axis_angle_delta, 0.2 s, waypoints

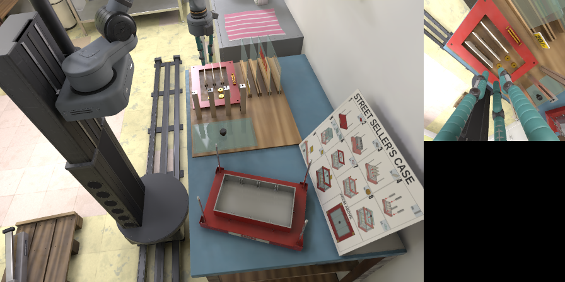R 425 291 174, 0 -2 -100, 100 -3 0, 28. Base. Camera 444 -745 875, -3 63 -77, 99 -8 -10

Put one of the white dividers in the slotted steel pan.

position: -1.3 4.1 -2.8; rotation: 0.57 -0.10 0.82 1.2
base: 0.0 0.0 0.0
